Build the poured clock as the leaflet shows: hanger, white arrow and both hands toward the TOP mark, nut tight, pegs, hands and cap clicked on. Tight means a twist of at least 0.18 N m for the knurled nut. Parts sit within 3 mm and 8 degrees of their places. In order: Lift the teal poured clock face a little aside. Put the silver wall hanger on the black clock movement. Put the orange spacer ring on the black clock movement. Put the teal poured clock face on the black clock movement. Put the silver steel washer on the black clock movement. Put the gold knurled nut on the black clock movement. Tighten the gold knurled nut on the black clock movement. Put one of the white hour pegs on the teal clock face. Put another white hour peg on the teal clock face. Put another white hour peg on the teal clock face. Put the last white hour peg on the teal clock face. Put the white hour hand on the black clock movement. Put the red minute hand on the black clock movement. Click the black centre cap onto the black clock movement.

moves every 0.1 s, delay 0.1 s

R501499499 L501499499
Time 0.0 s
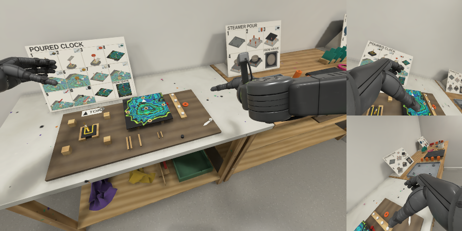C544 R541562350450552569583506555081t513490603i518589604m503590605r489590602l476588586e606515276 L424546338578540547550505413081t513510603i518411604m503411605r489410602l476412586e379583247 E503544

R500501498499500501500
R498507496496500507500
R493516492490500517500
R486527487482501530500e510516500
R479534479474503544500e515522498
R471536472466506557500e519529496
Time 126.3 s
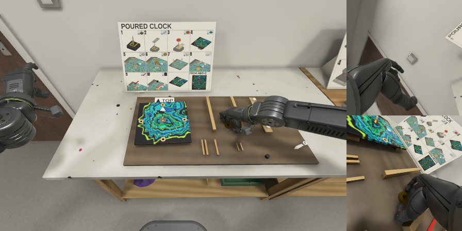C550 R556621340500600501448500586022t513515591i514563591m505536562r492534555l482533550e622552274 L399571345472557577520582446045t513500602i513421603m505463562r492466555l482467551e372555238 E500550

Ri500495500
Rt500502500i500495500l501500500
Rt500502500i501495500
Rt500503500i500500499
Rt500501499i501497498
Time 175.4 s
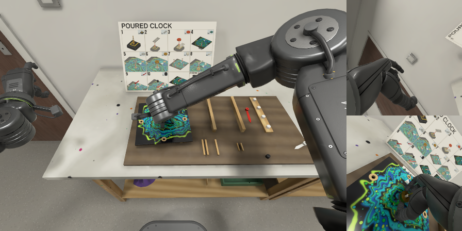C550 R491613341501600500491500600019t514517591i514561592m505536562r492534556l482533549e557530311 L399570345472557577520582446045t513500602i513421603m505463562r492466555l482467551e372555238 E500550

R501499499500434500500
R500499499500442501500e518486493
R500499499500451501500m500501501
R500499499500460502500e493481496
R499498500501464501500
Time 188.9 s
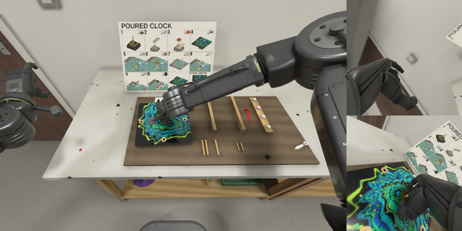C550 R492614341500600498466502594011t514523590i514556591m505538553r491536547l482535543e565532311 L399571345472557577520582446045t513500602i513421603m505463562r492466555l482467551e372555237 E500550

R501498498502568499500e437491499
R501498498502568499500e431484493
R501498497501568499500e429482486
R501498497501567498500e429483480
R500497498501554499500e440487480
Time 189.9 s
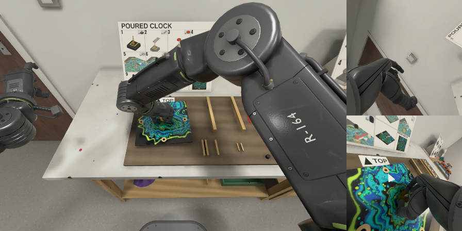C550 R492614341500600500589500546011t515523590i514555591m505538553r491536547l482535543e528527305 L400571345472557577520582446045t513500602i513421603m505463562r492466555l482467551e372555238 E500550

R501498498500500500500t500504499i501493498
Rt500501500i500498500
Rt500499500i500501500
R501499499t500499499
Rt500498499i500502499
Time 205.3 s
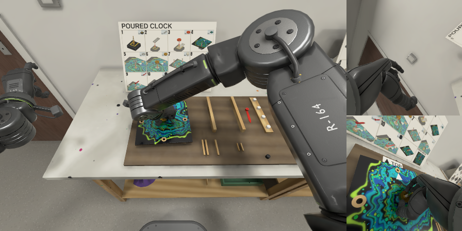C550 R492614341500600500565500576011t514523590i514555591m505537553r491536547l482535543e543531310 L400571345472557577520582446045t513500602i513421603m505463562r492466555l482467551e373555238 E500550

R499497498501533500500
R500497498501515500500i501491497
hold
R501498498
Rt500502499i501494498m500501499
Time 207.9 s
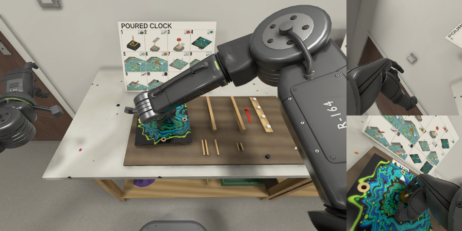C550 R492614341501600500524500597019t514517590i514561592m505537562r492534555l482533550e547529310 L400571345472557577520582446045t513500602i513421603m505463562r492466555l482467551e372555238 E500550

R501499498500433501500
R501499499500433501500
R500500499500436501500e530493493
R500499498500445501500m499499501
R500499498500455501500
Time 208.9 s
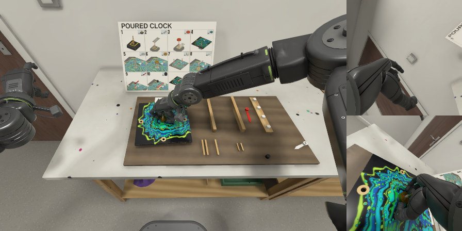C550 R491614341501600500405501532019t514517590i514561592m505536563r492534555l482533550e571530309 L399571345472557577520582446045t513500602i513421603m505463562r492466555l482467551e372555238 E500550

R502500499499448501500e503560506
R502500499499441501500
R500499498499435501500m501500499
R500499498499438501500e453525509
R500499497499455501500m500500499
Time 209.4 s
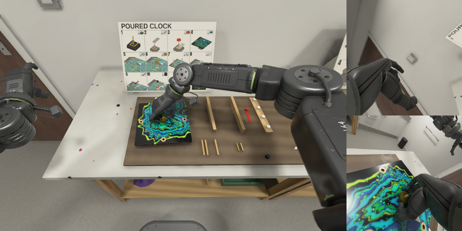C550 R491614341501600501410501456019t514517590i514561592m505536563r492534555l482533550e571553312 L399571345472557577520582446045t513500602i513421603m505463562r492466555l482467551e372555238 E500550

hold
hold
hold
hold
Ri500499500
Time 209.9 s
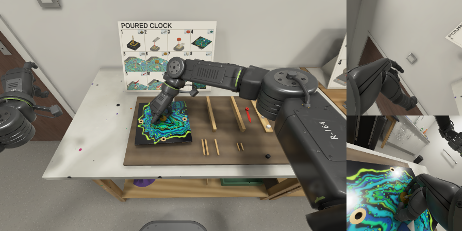C550 R491613341500600500427500432019t514517590i514561592m505536563r492534555l482533550e563556313 L399570345472557577520582446045t513500602i513421603m505463562r492466555l482467551e372555238 E500550

Rt501505500i501495500
R501499500
Rt500503500i500495500
R500499499t499498500i500495500
Rt500499500i500499500
Rt500503499i501497498m500500499r500500499l500500499
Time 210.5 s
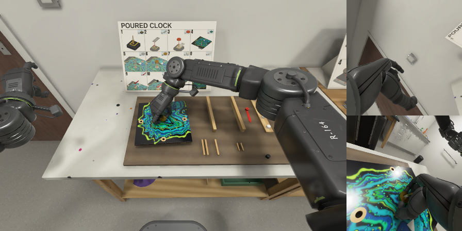C550 R491613341500600500427500432014t514519591i514556592m505536563r492534555l482533550e562556313 L399570345472557577520582446045t513500602i513421603m505463562r492466555l482467551e372555237 E500550

Rt501508498i501495497m500500497r500500497l500500498
Rt500509497i501493497l501500498
Rm500500497l501500498
Rt500509497i501492497m500500497r500500498l501501498
Rr500500498
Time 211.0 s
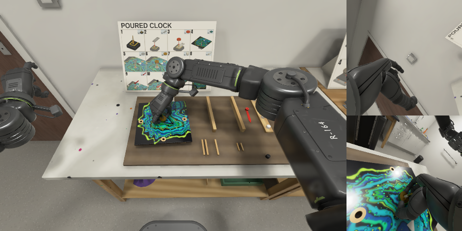C550 R491613341500600500427500432013t514520591i515555591m505536559r492534553l482533548e562556313 L399570345472557577520582446045t513500602i513421603m505463562r492466555l482467551e372555237 E500550

Rm500500497r500500498l500500498
R500500499500514500500r500500498l500500498
R501500499500536500500
R501500500501556500500m500500498r500500498l500500498e543480493
R501500499501567501500
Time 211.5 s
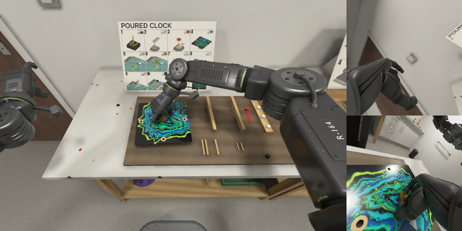C550 R491614341501600500414501449012t514521591i514555591m505536556r492534550l482534545e566555313 L399570345472557577520582446045t513500602i513421603m505463562r492466555l482467551e372555237 E500550

R501499499500563502500
R500499498500550503500m500501498r500501499l500501499e508453494
R500498498500539503500e489445495
R500498497500533502500
R501498498500531501500e455433490
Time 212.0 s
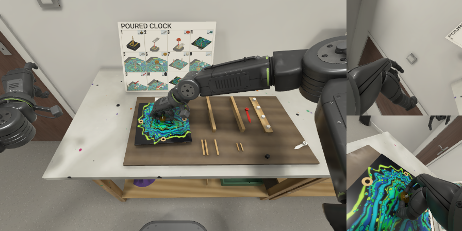C550 R491614342501600501403501523012t513521590i515555591m505537553r492535548l482534544e574539310 L399571345472557577520582446045t513500602i513421603m505463562r492466555l482467551e372555238 E500550

R502499498499528500500t502508497r499501499l500501499e456447490
R502499497499525500500
R501499497499524500500
R501499498500524500500
R501499499501525500500
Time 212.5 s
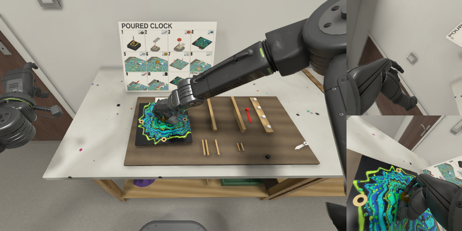C550 R492614341500600499419501558011t513522591i514555591m505537553r491536547l481535543e565523308 L399571345472557577520582446045t513500602i513421603m505463562r492466555l482467551e373555237 E500550

R501498499502525500500
R501499499501535499500e497514505
R501499499501550500500e487520508
R501499499501563500500e477529511
R501498498501570500500e464524510
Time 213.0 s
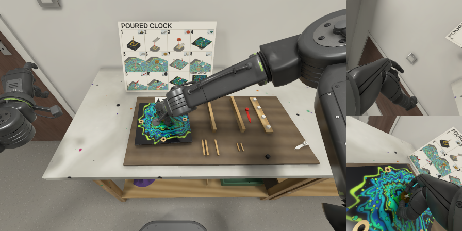C550 R492614341500600499456501590011t513522591i514555591m505537553r491536547l481535543e567530310 L399571345472557577520582446045t513500602i513421603m505463562r492466555l482467551e372555237 E500550

R501499498501572499500e444506505
R501498497501573498500e432491498
R501498497501573498500e425484491
R501498497501572498500e423481483
R500498497501557499500e438484482
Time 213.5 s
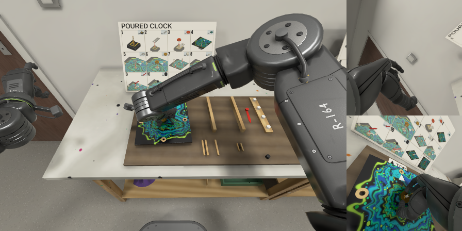C550 R492614341499600499553501585011t513522591i515555591m505537553r491536547l481535543e547532311 L399571345472557577520582446045t513500602i513421603m505463562r492466555l482467551e373555238 E500550

R500497497501535499500
hold
hold
hold
hold
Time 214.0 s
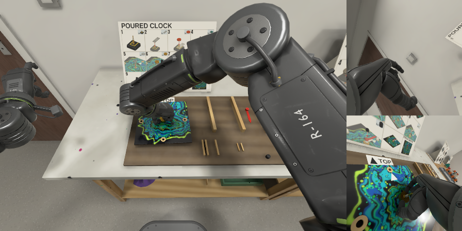C550 R492614341500600500582500557011t513522591i514555591m505537553r491536547l481535543e532528307 L400570345472557577520582446045t513500602i513421603m505463562r492466555l482467551e373555238 E500550

Rt502505498i501494499
Rt500501500i500499500
Rt500499500i500501500
Rt500498500i500502500
Rt500498499
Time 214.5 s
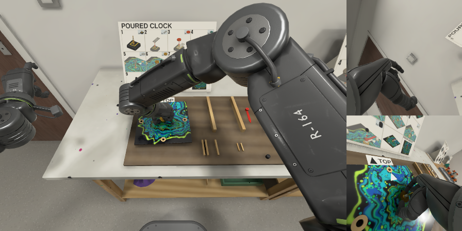C550 R492614341500600500582500557014t513521591i514558592m505537553r491536547l481535543e532528307 L400571345472557577520582446045t513500602i513421603m505463562r492466555l482467551e373555238 E500550

R501500499t500497499i500502499
R501500499t499496500i499503499
Ri499503499
Rm500499503r500500501l500499502
Rt501500500i500501500m500500505r500499503l500499503
Rm500500505r501497504
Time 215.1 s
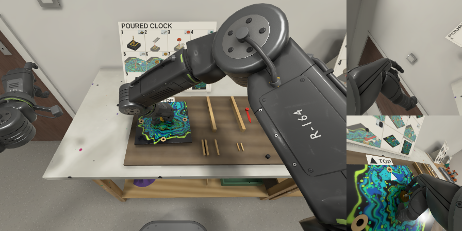C550 R492614341500600500582500557020t513517591i514561591m505537553r491536547l481535543e532528307 L400571345472557577520582446045t513500602i513421603m505463562r492466555l482467551e373555238 E500550

Rm500500505r500499505l501499504
R501499499500493500500m500500505
R501500499500473500500r500500502e524504508
R501500499499451500500r500500502l500500501e546510514
R501499499500436500500l500500501e559509514
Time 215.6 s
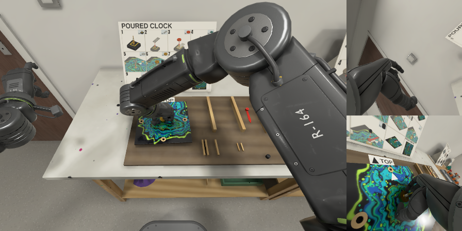C550 R492614341501600500577499564019t514517591i514561591m505537561r491534553l482534548e534528307 L400571345472557577520582446045t513500602i513421603m505463562r492466555l482467551e373555238 E500550

R501498499500430501500r500500502l500500501e564508510
R500499498500428501500e571517507
R500498497500434501500e567523504
R501499498501455501500
R501499499501476501500l500499501
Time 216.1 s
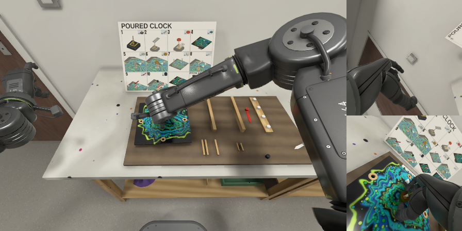C550 R492614341501600499494501600019t514517591i514561591m505537562r492534555l482534549e559533312 L399571345472557577520582446045t513500602i513421603m505463562r492466555l482467551e372555238 E500550

hold
hold
hold
Rt500501500i500499501l501500500
R501500500t501505500i501496501
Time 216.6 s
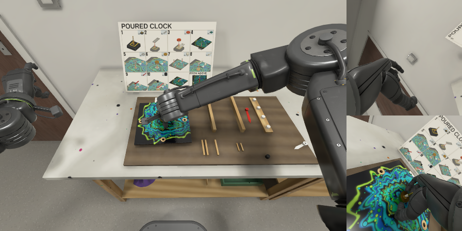C550 R492614341500600500473500596019t514517591i514561591m505537562r492534555l482533550e566535312 L399571345472557577520582446045t513500602i513421603m505463562r492466555l482467551e372555238 E500550

hold
Ri500495500
Rt500502500i500495500
R501500500500502500500t500498499i500499499
R501500499500508500500t500501499i501496498r500500499
R501500499500514500500t500504498i501494497m500500497r500500497l500500498
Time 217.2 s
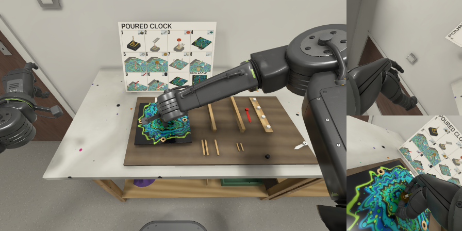C550 R492614341500600500474500596013t514521591i514557592m505537562r492534555l482533550e566536312 L399571345472557577520582446045t513500602i513421603m505463562r492466555l482467551e372555238 E500550

R501499498500513500500t500504499i500496499
Ri500495499
Rt500504499i501494498m500500497r500500498l501500498
Rt500505498i501493497r500500498
Rt500506498i501492497r500500498l501501498
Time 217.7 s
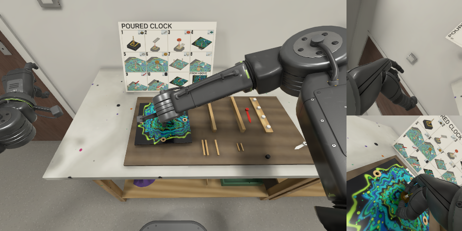C550 R492614341500600500487500599013t514521590i514557592m505537559r492533552l482533548e563536312 L400571345472557577520582446045t513500602i513421603m505463562r492466555l482467551e373555238 E500550

Rm500500497r500500498l500500498
R501499499t501512495i502486493r500500498
Rt502519492i504480489r500501498l500500498
Rt502519491i504480488m500500498
Rt502520491i504479488m500500498r500501499l500501499
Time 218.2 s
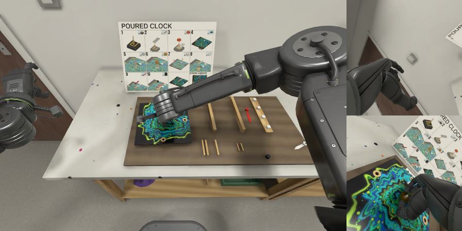C550 R492614341500600500487500599012t514522590i514556592m505537555r492533549l482533545e563536312 L399571345472557577520582446045t513500602i513421603m505463562r492466555l482467551e373555238 E500550

R501500499t502519492i504480489r500501499l500501499
Rt501514494i502485492m500501498r500501498
R501500499500504500500t500509497i501489495l500501499
R501500499500511500500t500511496i502487494
R501500499500517500500t500513494i502485492r499501499
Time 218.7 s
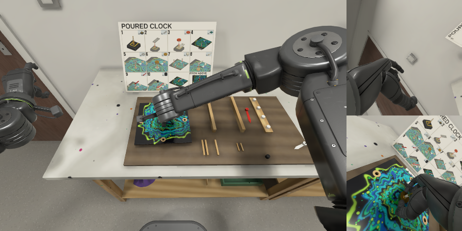C550 R492614341500600500488500599013t515522590i515556592m505538553r492535547l482534543e563536312 L399571345472557577520582446045t513500602i513421603m505463562r492466555l482467551e372555238 E500550

R501500499500521500500t501516493i503483491e481499501
R501500498500523500500t501518492i504481489e476494500
R501500498501523500500t501516493i503483491e472488498
R501500498501523500500t501518492i504481489e471486497
R501500498500523500500t502520491i504480488e471486496
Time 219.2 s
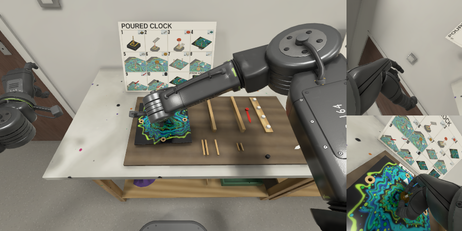C550 R492614341500600500516500599013t514522590i514556592m505538552r491536547l482535543e556535312 L399571345472557577520582446045t513500602i513421603m505463562r492466555l482467551e372555238 E500550

R502500498500523500500t502520490i505479487e473490496
R501500498500523500500
R501500498500523500500
R501500498500523500500e480502498
R501499498500519500500e481498497
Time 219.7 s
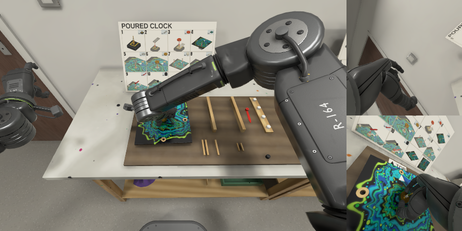C550 R492614341500600500546500589013t514522590i514556592m505538552r491536547l482535543e546532311 L400571345472557577520582446045t513500602i513421603m505463562r492466555l482467551e373555238 E500550

R501499498500513500500
hold
hold
hold
hold
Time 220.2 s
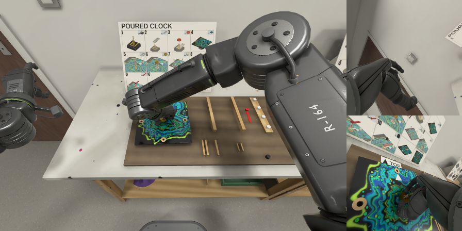C550 R492614341500600500561500579013t514522591i514556592m505538552r491536547l482535543e542531310 L400571345472557577520582446045t513500602i513421603m505463562r492466555l482467551e373555237 E500550

Rt501511496i502488495
Rt499500500i500499500
Rt500499500i500501500
R501500498t500498500i500502500
Rt500497500i500502500
Rt499496500i499503500
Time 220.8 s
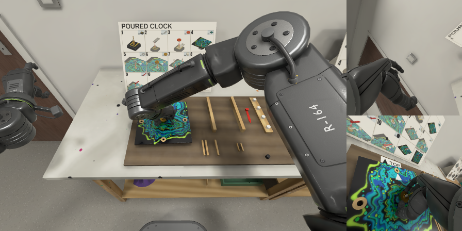C550 R492614341500600500561500579015t514521591i514558592m505538552r491536547l482535543e542531310 L400571345472557577520582446045t513500602i513421603m505463562r492466555l482467551e373555238 E500550

Rt499496500i499505499m500499504r500499503l500499503
Rt500497500m500499505
Ri500502499r500498506l501499505
Rm500500505r500499503
Rm500500505l500500503
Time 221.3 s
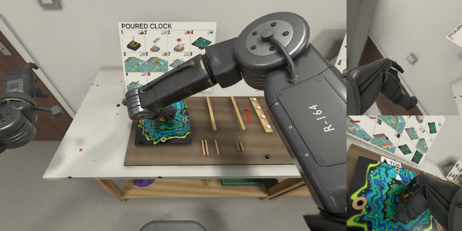C550 R492614341500600500561500579021t514516591i513563591m505537557r491534551l482534547e542531310 L400571345472557577520582446045t513500602i513421603m505463562r492466555l482467551e373555238 E500550

Rr500500502
Rm500500503
hold
Rr500500502l501500501
Rm500499501
hold
Rl500499500
R501500499l500499500
hold
Rm501500500
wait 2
R501500500500478500500t500502500i500498500e517502503
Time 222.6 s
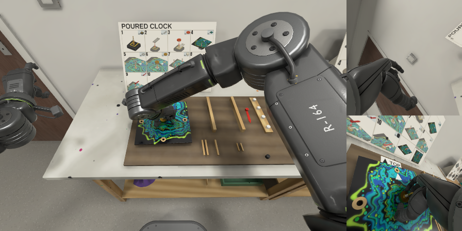C550 R492614341500600500561500579021t514516591i514563591m506536562r491534555l482533550e542531310 L400571345472557577520582446045t513500602i513421603m505463562r492466555l482467551e373555238 E500550

R501500500500456500500t500505499i501495499m499500499r500500499l501500499
R501500500500439500500t500509498i501492498m499500497r500500497l501500498e549499503
R501500499500436500500t500499500i500501500m499501500r500500501l500500501e559513504
R501499498501453500500t500497500l500500501e548517503
R501499499501473500500m500500502r500500502
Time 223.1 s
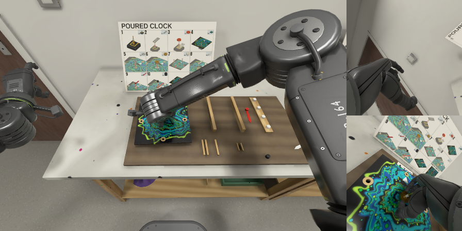C550 R492614342501600499510501599013t514521590i514558590m505536560r491534554l482533548e555531312 L400571345472557577520582446045t513500602i513421603m505463562r492466555l482467551e372555238 E500550

Rt500498500m500500502
Rm500500501
hold
hold
R501499500t500505500i500495500e502505501
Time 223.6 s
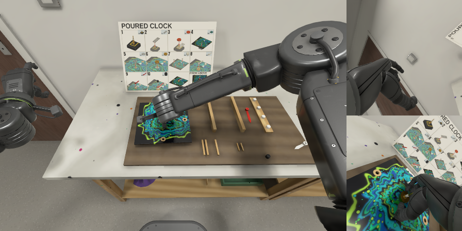C550 R492614342501600500486500599020t514517590i514562591m505537563r491534556l482533550e562535312 L399571345472557577520582446045t513500602i513421603m505463562r492466555l482467551e373555238 E500550

Re504507501
R501499500e505509501
Rt500499500i501495500e506510501
Rt500497500i501495500
R501499500500501501500i500497500
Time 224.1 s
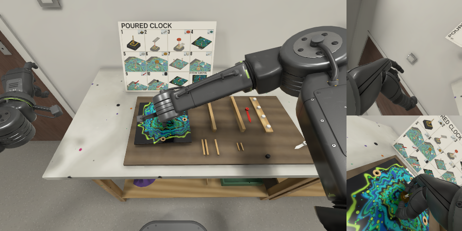C550 R492614342501600500486500599014t514520590i514557591m505537563r491534556l482533550e563537312 L399570345472557577520582446045t513500602i513421603m505463562r492466555l482467551e372555238 E500550

Rt501507498i501494497m500500498r500500499l500500499
Rt501514496i502489494m500500497r500500497l501500498
Rt501510497i502492496
Rt501510497i502490496m500500497l501500498
Rr500500498l501500498
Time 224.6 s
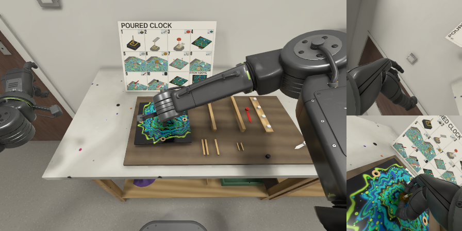C550 R492613342500600500487500599013t514521590i515555592m505537560r491534553l482533548e564538312 L399570345472557577520582446045t513500602i513421603m505463562r492466555l482467551e372555238 E500550

Rm501500497r500500498
Rt501511496i502488494r500500498l500500498
R500500499500502500500t501513494i502486492m500500497r500500498l500500498
R500500499500507500500t501515493i502484491r500500498
R500500499500513500500t501517492i502482489m500500498r500500498l500501498e486496501
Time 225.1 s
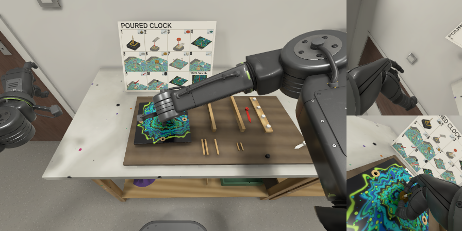C550 R492613342500600500488500599012t514521591i516555592m505537556r492533550l482533545e564538312 L399570345472557577520582446045t513500602i513421603m505463562r492466555l482467551e372555238 E500550

R500500499500519500500t502519491i502481488m500500498r500501498
R500500499500522499500t503520490i502480487e476493501
R501500499500523499500m500501498l500501499e474489499
R501500499500522500500r500501499e472487498
R501500499500519500500
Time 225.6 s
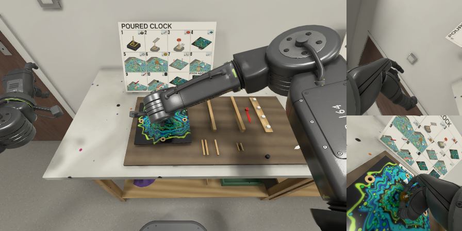C550 R492614342500600500515500599012t511522591i516556592m505537553r492534548l482534543e557536313 L399571345472557577520582446045t513500602i513421603m505463562r492466555l482467551e372555238 E500550

R501500499500514500500e482492498
R501500499500511500500
R501500499500509500500e487494498
R501500499500508500500t507520490r500501499
R501500499500508500500e489496498
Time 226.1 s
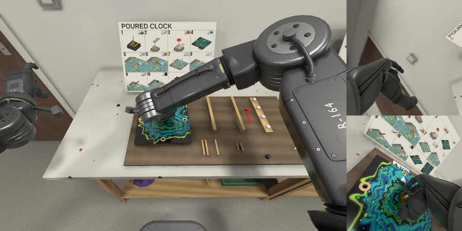C550 R492614342500600500532500595012t510522591i517556592m505538553r492535548l482535543e550533312 L399571345472557577520582446045t513500602i513421603m505463562r492466555l482467551e372555238 E500550

R501500499500508500500
R501500499499508500500
R501500499500508500500t508520489
R501500499500508500500
R501500499500508500500
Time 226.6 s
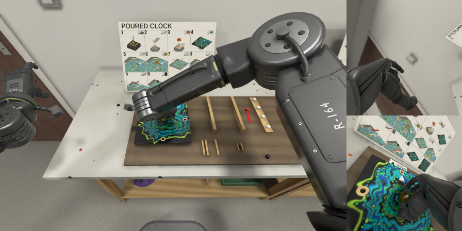C550 R492614342500600500542500591012t511522591i517556592m505538553r492536547l482535543e547532311 L400571345472557577520582446045t513500602i513421603m505463562r492466555l482467551e372555238 E500550

R501500499500509500500
R501500499500509500500
R501500499500509500500t509520489
R501500499500508500500e491500499
R501500499500508500500
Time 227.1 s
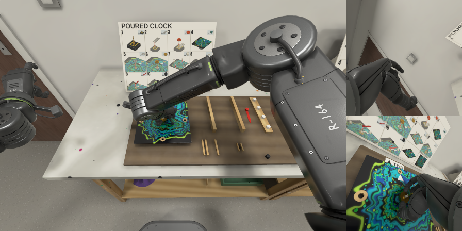C550 R492614342500600500552500585012t511522591i517556592m505538553r492536547l482535543e545533311 L399571345472557577520582446045t513500602i513421603m505463562r492466555l482467551e373555238 E500550

R501500499500508500500e489495497
R501500499500508500500
hold
hold
R501499499500499500500
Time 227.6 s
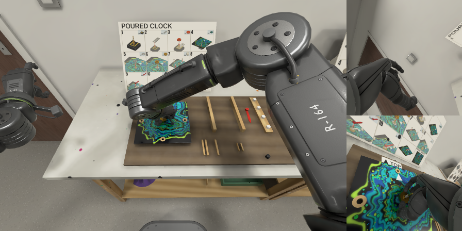C550 R492614342500600500560500580012t512522591i517556592m505538553r492536547l482535543e542531311 L400571345472557577520582446045t513500602i513421603m505463562r492466555l482467551e373555238 E500550

Rt509521489
hold
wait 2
Rt506512495i501487494
Rt501501500i500499500
Rt500499500i500501500
